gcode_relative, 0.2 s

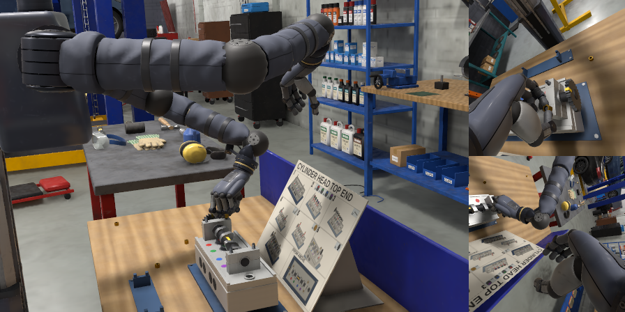R 640 -51 1234, 37 12 -92, -38 92 -4, 44, tips 15 17 124, 21 76 126, 4 76 125, -12 77 122, -27 78 110. L 472 109 928, 1 -1 -100, 95 32 0, 2, tips 18 -33 107, 18 -57 109, 6 -45 63, -10 -43 56, -22 -42 51. Base. Camera 53 -1274 1452, 30 92 -23, 95 -32 -5

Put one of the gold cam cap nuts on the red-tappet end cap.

T1 G91 G1 X0.0 Y0.0 Z0.0 A0.0 B0.0 C0.0 S44.2
T2 G91 G1 X-0.9 Y0.4 Z-0.1 A0.2 B-0.2 C-20.6 S0.5
T2 M100 (thumb) 0.0 1.9 1.0
T2 M100 (index) -0.6 -1.9 1.0
